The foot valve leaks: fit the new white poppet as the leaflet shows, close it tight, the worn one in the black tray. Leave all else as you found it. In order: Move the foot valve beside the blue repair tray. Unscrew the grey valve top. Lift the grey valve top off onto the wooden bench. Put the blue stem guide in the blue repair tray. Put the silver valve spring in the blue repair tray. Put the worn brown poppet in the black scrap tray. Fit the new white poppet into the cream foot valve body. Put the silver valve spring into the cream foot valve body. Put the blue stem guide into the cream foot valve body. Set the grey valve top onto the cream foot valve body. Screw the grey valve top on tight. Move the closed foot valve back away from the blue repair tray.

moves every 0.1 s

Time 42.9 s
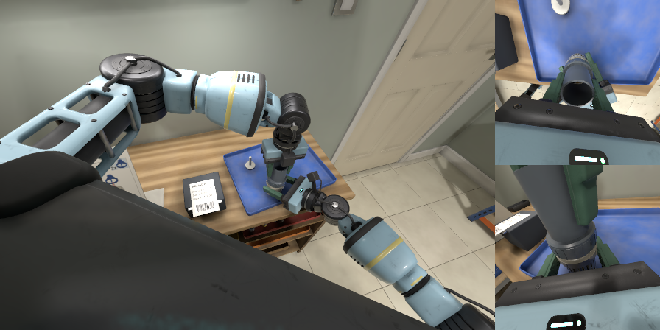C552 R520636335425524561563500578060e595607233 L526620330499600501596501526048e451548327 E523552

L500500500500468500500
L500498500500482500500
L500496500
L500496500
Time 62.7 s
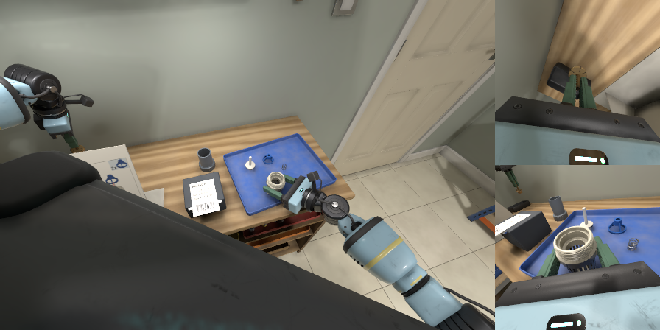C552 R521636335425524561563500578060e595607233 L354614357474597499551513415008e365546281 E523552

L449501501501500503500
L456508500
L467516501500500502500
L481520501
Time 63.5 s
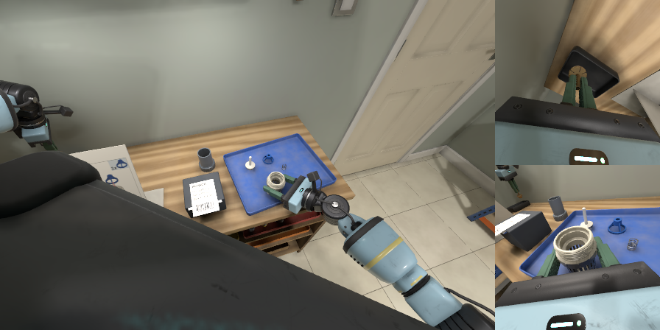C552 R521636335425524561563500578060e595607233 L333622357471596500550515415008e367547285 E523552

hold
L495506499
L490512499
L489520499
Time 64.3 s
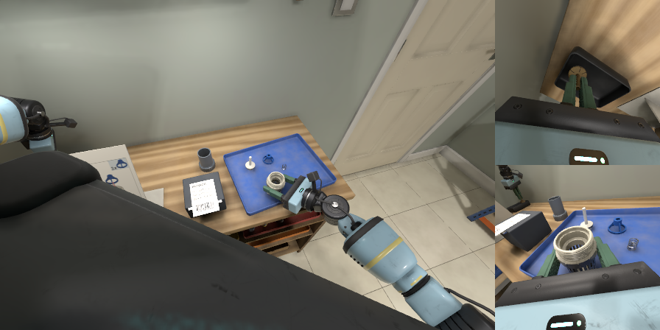C552 R521636335425524561563500578060e595607233 L329634356471596499550515415008e370551290 E523552

L500510500
L500505500
hold
hold
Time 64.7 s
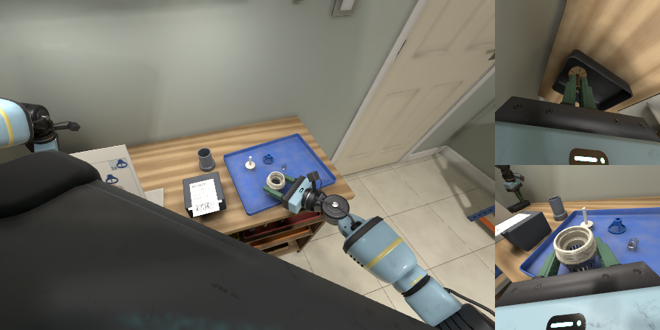C552 R521636335425524561563500578060e595607233 L329637356471596499550515415008e371552291 E523552

L500500500500500500516
hold
hold
hold
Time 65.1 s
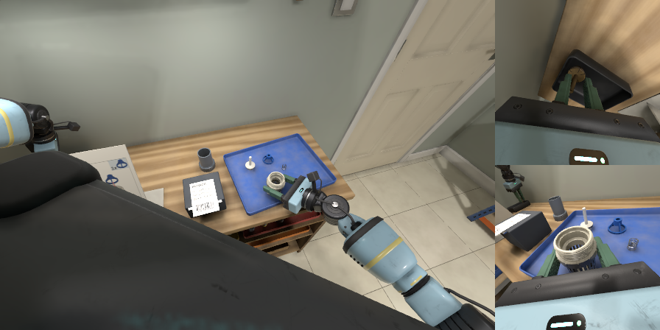C552 R521636335425524561563500578060e595607233 L329637356471596499550515415024e371552291 E523552

L500498500
L500489500
L502480500
L513474499
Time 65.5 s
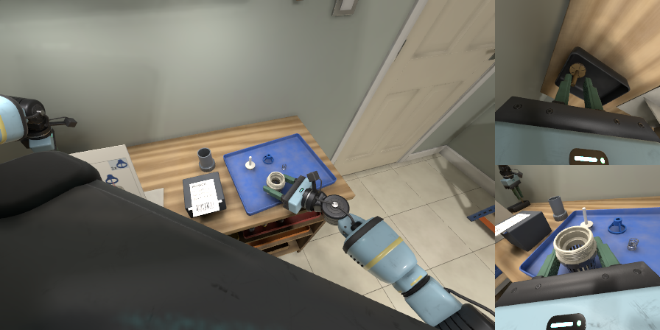C552 R521636335425524561563500578060e595607233 L330631356471596499550515415024e370550289 E523552

L526474500500500499500
L539482500500500498500
L550493500499500497500
L555499501499500497500
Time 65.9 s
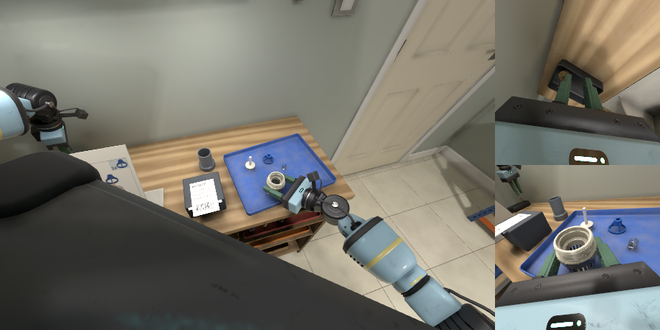C552 R521636335425524561563500578060e595607233 L345625356473596500551514415024e366547283 E523552

L555500501
L555500501500499497500
L556499501500500497500
L556499501500500497500
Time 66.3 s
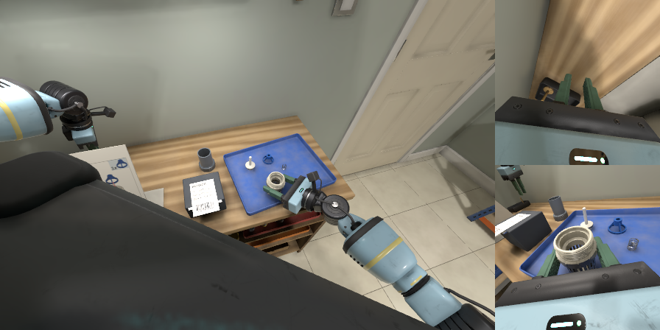C552 R520636335425524561563500578060e595607233 L372625357477597500551512415024e367547284 E523552

L555499501500500497500
L555499501499500497500
L555500500499500497503
L555500501500500497500e513499520
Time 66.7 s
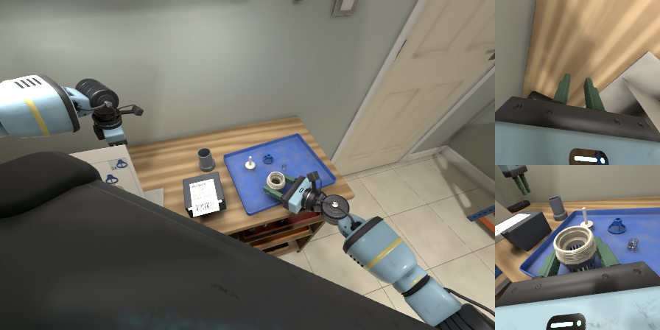C552 R521636335425524561563500578060e595607233 L396624356481598499552510415027e370548290 E523552

L555499501500500497500
L555497502500500497500
L555500500500500497500
L554499501
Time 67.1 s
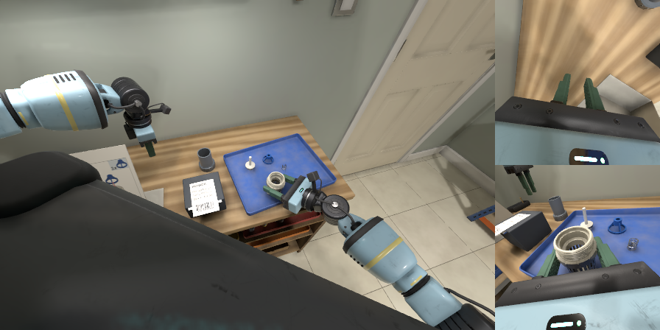C552 R520636335425524561563500578060e595607233 L420624357485599500552508415027e377548300 E523552

L555499501500500497500
L555499501500500497500
L555499501500500497500
L555498501500500497500e530500523
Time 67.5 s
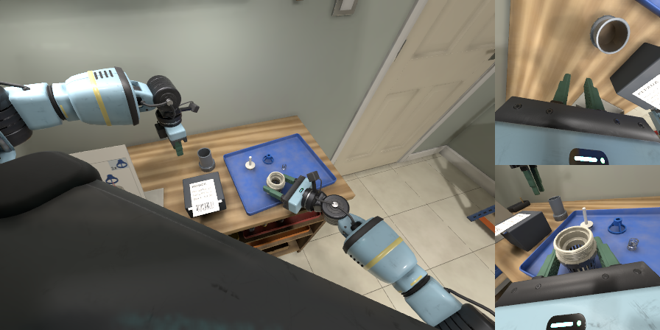C552 R520636335425524561563500578060e595607233 L444623357489599500553506415027e389550310 E523552

L554499501500500497500
L555499501
L555499501500500497500
L555498501501501497500
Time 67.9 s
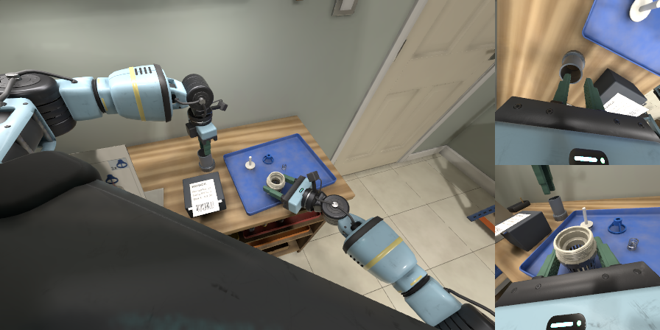C552 R520636335425524561563500578060e595607233 L468623357493600500553503415027e404551319 E523552

L555499501501501497500
L555499501500500497500
L555499501500500497500e543501512
L553500501501500497500e544500510
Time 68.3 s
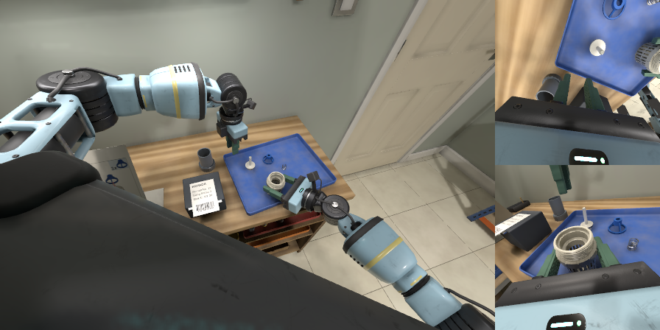C552 R520636335425524561563500578060e595607233 L492623357497600500553502415027e422553325 E523552

L548501501
L534505501500500498500
L520509500
L507507500
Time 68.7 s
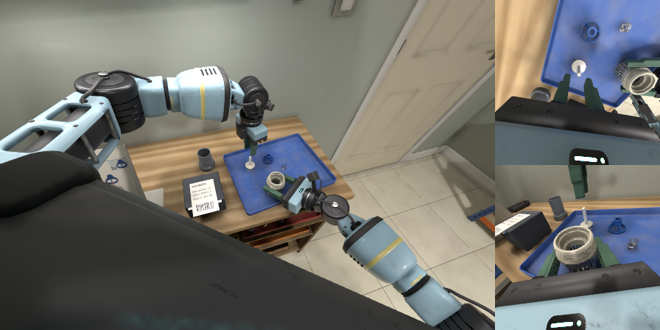C552 R520636335425524561563500578060e595607233 L505625357499600500553500415027e435555327 E523552

L502502500
hold
hold
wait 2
Le500495501
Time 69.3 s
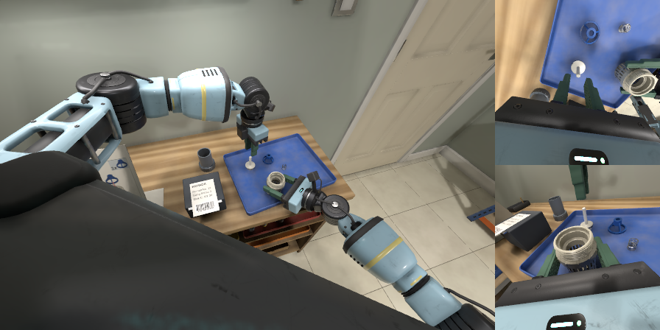C552 R521636335425524561563500578060e595607233 L505625357499600500553501415027e436555327 E523552

Le502487502
Le504482502
Le505480501
Le506480501
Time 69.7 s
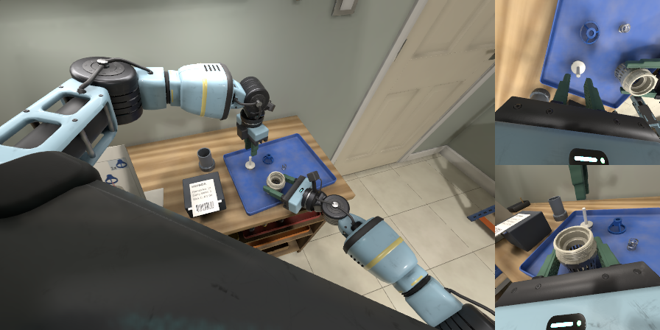C552 R521635335425524561563500578060e595607233 L505625357499600500553501415027e437548327 E523552

Le506480500
L500500500e507481500
Le508481499
hold
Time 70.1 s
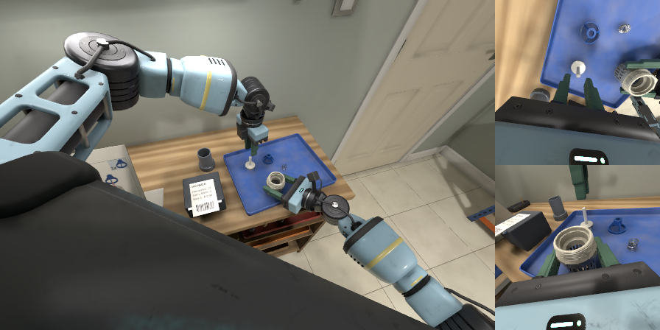C552 R520635335425524561563500578060e595607233 L505625357499600500553501415027e440540327 E523552

hold
L500501500500500500500
hold
hold
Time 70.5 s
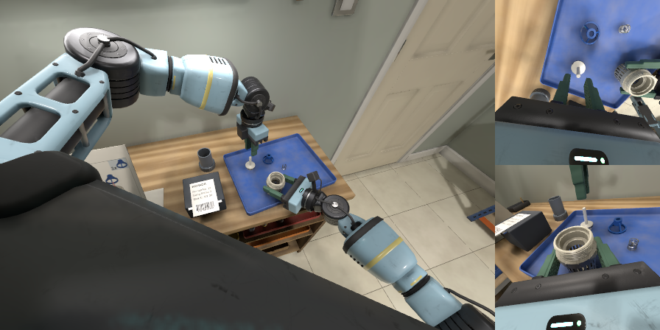C552 R520636335425524561563500578060e595607233 L505625357499600500553501415027e441539327 E523552

L500508498
L500517497
L500522498
L500521500
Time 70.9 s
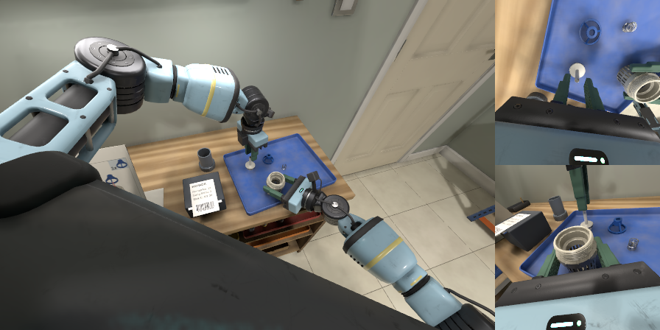C552 R520636335425524561563500578060e595607233 L505632356499600500553500415027e442542327 E523552

L500519500
L500516500
L500509500
hold
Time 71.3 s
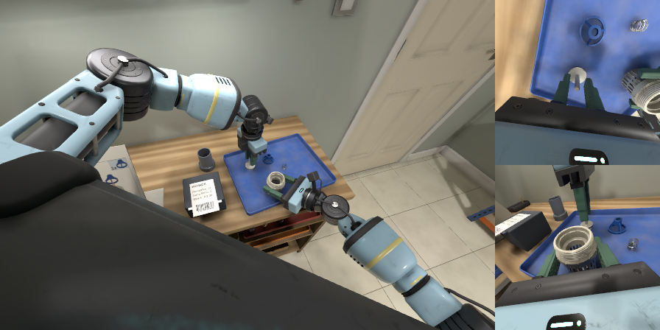C552 R520636335425524561563500578060e595607233 L505638356499600500553501415027e443547327 E523552

hold
L500500500501500500480
hold
hold
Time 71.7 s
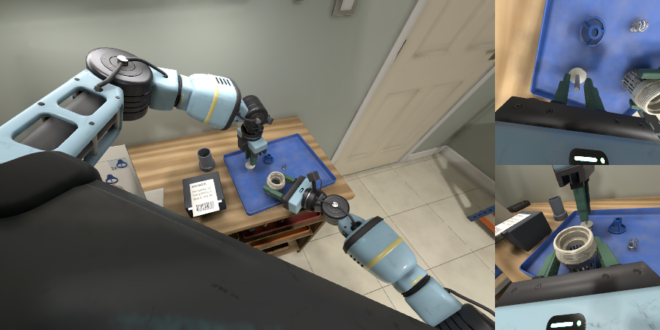C552 R521636335425524561563500578060e595607233 L505638356499600501553501415027e443546327 E523552

hold
hold
hold
hold
hold
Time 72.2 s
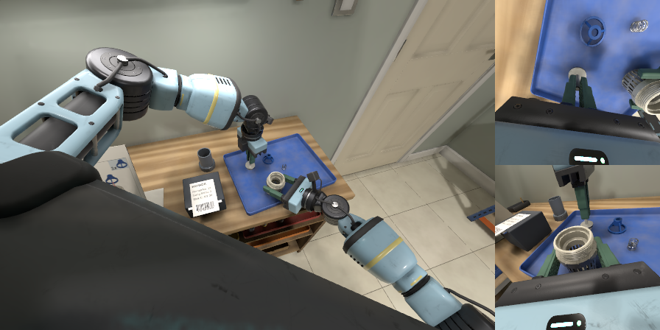C552 R520636335425524561563500578060e595607233 L505638356499600501553501415008e443546327 E523552

hold
hold
L500490500
L500478499e497484500
L501465498e494477499
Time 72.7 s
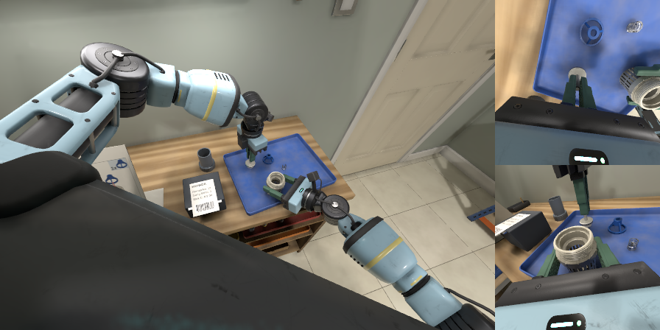C552 R521636335425524561563500578060e595607233 L505633356499600501553501415008e442543327 E523552

L503459495e494475499
L512462484
L522471472499500500500
L529480465
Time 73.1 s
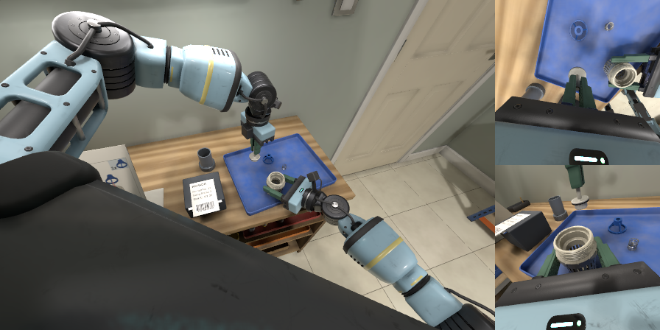C552 R521635335425524561563500578060e595607233 L510618350499600501553501415008e442533327 E523552

L531488462
L531493461
L528496466
L519502476
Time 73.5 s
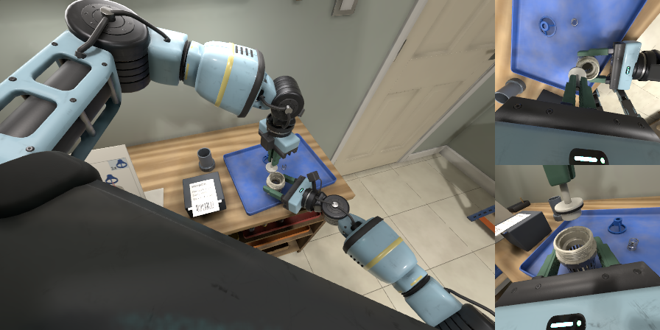C552 R520635335425524561563500578060e595607233 L523614334499600501553501415008e451530326 E523552

L511506485500500500500
L504505494
hold
hold
L500500500
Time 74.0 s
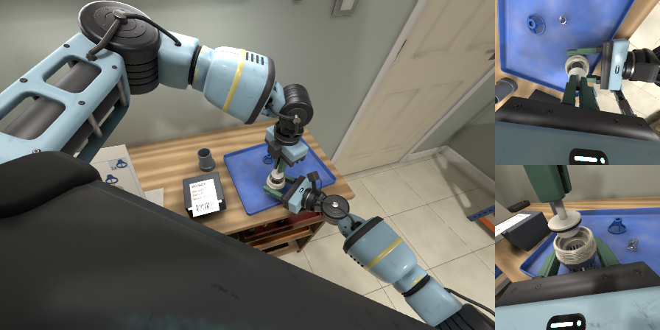C552 R520635335425524561563500578060e595607233 L526616330499600501553501415008e454531325 E523552

hold
hold
L501508501499500499500e502502500
L501515502
L500516502499500499500
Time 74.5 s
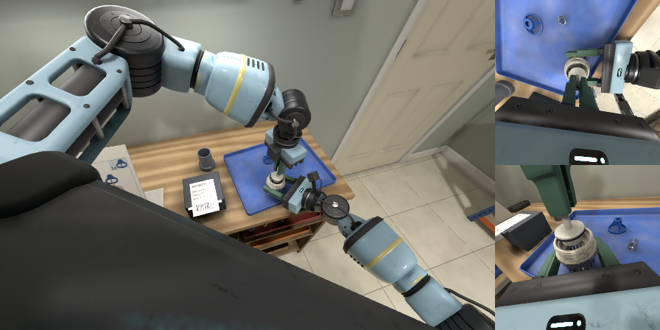C552 R520636335425524561563500578060e595607233 L526620330500600499553499415008e455532325 E523552

L500512501
L500510501
L500509500
L500508500
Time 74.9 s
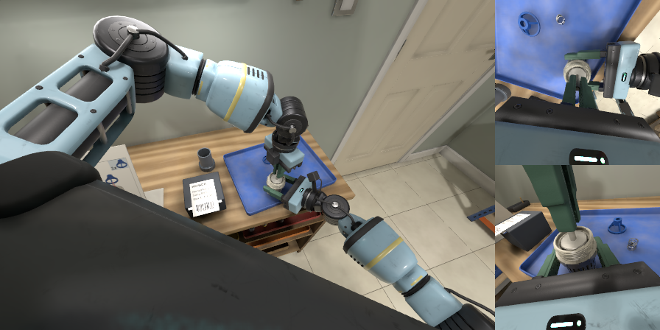C552 R521635335425524561563500578060e595607233 L526624330501600499553499415008e455535326 E523552

L500507500
L500504500
hold
hold
L500501500500500500516
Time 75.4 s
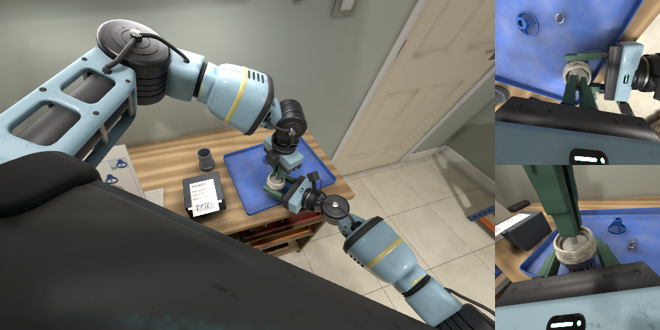C552 R521636335425525561563500578060e595607233 L526625330501600499553499415008e455536326 E523552

hold
hold
hold
L500495500
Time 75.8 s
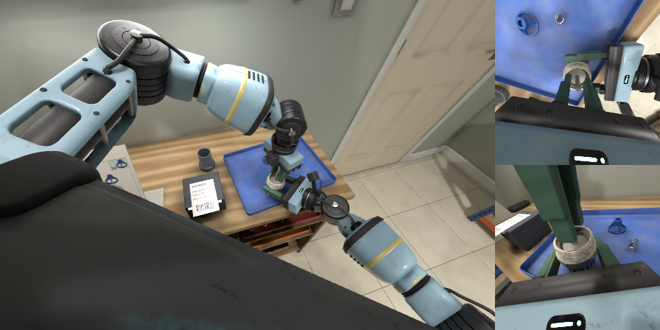C552 R520635335425524561563500578060e595607233 L526626330501600499553499415024e456537326 E523552

L500486500
L503481506
L509483518
L514492530500500500503
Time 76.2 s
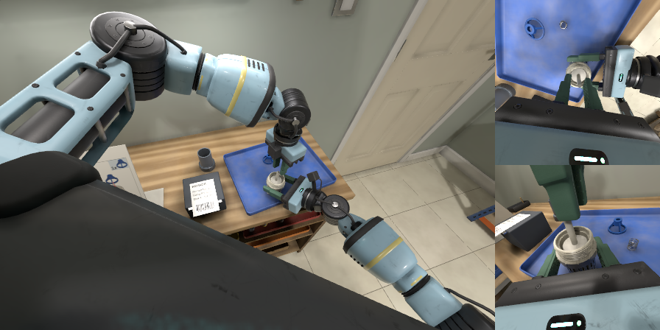C552 R521635335425524561563500578060e595607233 L528619334501600499553499415024e456534325 E523552

L518503538501500501500
L519513539
L517519535
L512523526
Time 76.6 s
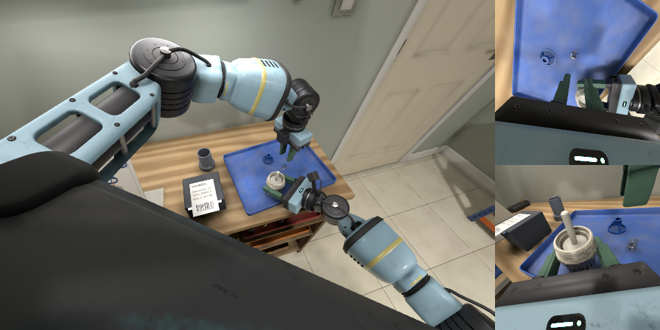C552 R520636335425524561563500578060e595607233 L535623350500600500553500415027e467543323 E523552

L507527516501500500500
L503527508501500500503
L501522503
L500514501501500500500
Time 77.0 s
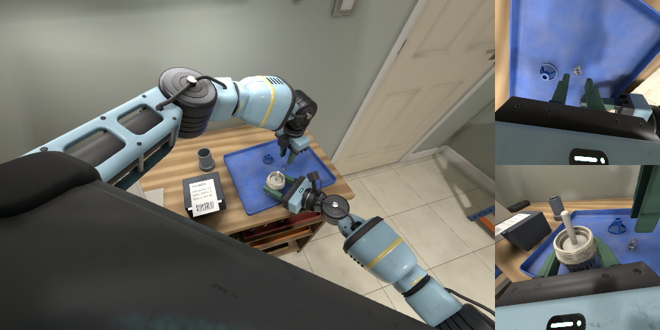C552 R520635335425524561563500578060e595607233 L537634354499600500553500415030e473552320 E523552

L500507500
hold
hold
hold
hold
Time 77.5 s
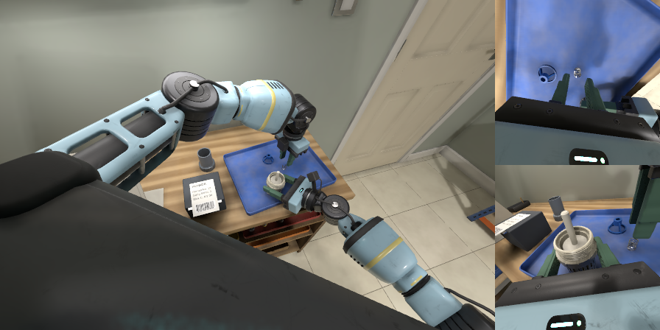C552 R520635335425524561563500578060e595607233 L537636354499600501553501415030e473553320 E523552

L501509500
L501518500
L501521500
L500517501
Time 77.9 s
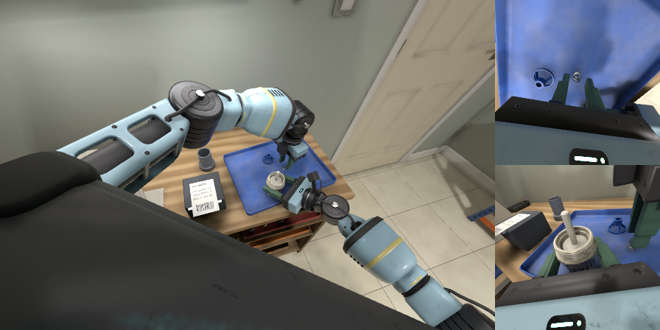C552 R520636335425524561563500578060e595607233 L537642354499600500553501415030e475557318 E523552

L500510500
hold
hold
L500500500500500500483
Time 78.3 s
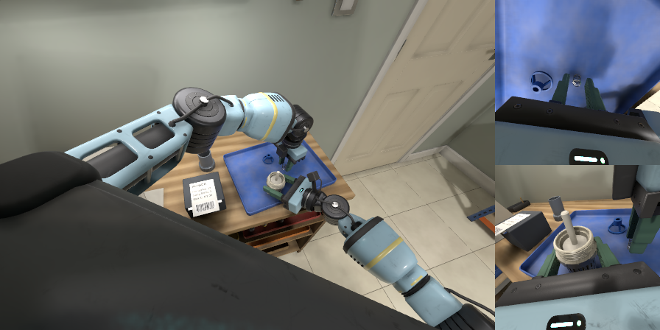C552 R521635335425524561563500578060e595607233 L538644354499600501553501415029e476559318 E523552

hold
hold
hold
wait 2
L500490500
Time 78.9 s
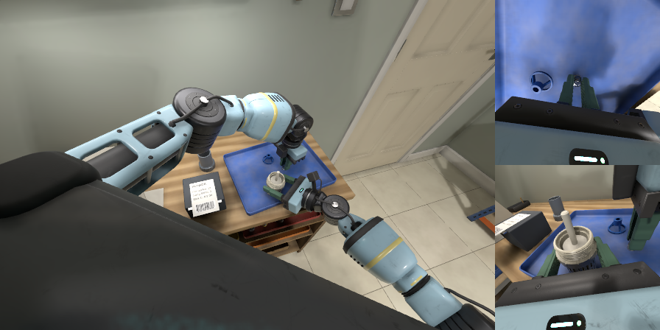C552 R520636335425524561563500578060e595607233 L537644354499600500553501415015e476559318 E523552

L500479500
L500466500
L499459498
L495454491e484463509
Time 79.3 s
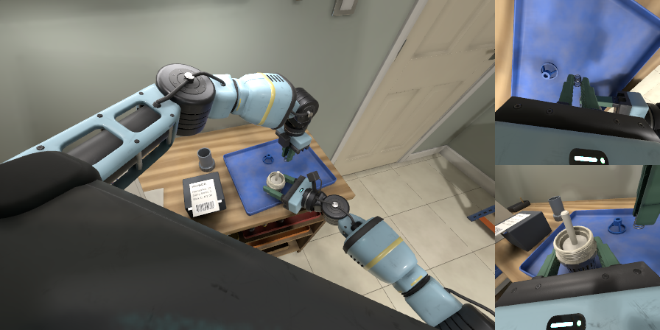C552 R520635335425524561563500578060e595607233 L537629354500600501553501415015e472550321 E523552

L491458480
L485468469
L481478461
L481483459
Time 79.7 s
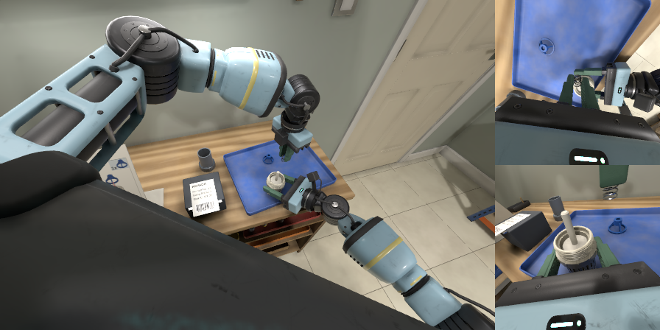C552 R521636335425524561563500578060e595607233 L531616340500600501553501415015e461535324 E523552

L483486463
L488495474
L493503484
L497504493
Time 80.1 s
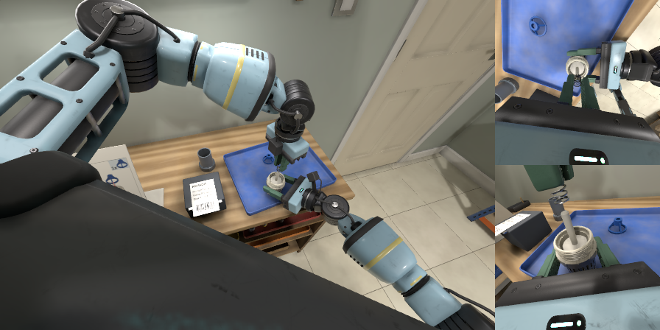C552 R520636335425524561563500578060e595607233 L526614330500600501553501415015e454530325 E523552

L499502498
hold
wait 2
L500501500
L500503501
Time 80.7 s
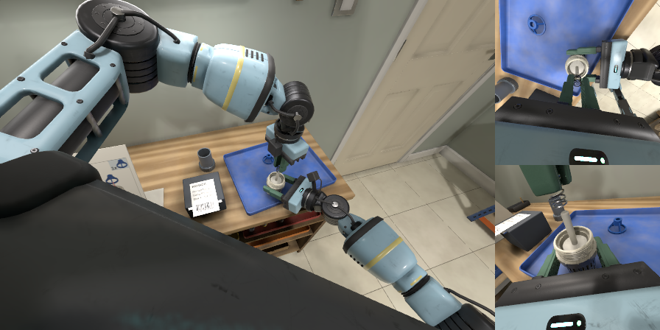C552 R521636335425524561563500578060e595607233 L526614330500600500553500415015e454530325 E523552

L500505501
L500508500
L500511500
L500514500
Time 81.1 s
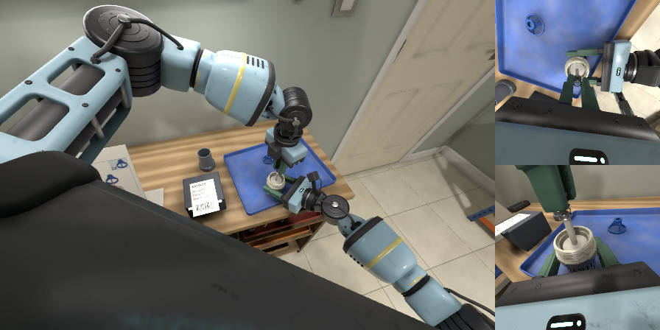C552 R521636335425524561563500578060e595607233 L526618330500600500553500415015e455532325 E523552

L500516500
L500516500e505506500
L500515501
L500512500
